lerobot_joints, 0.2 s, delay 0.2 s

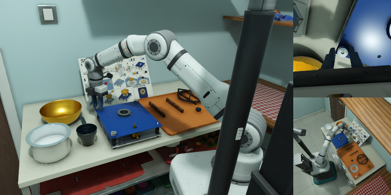R joints -45 50 67 0 64 -88, 537 480 80, 0 -1 -100, -73 -68 1, 32. Torso joints 435. Base. Camera -451 436 585, 89 -18 -42, -19 -98 3
{"j1.pos": -45.3, "j2.pos": 49.8, "j3.pos": 66.6, "j4.pos": -0.3, "j5.pos": 64.0, "j6.pos": -87.8, "grip.pos": 29, "t1.pos": 435.0, "forward.pos": 0.0, "left.pos": 0.0, "turn_left.pos": 0.0}

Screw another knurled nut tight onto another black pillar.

{"j1.pos": -45.3, "j2.pos": 49.6, "j3.pos": 67.1, "j4.pos": -0.3, "j5.pos": 63.7, "j6.pos": -141.3, "grip.pos": 29, "t1.pos": 434.9, "forward.pos": 0.0, "left.pos": 0.0, "turn_left.pos": 0.0}
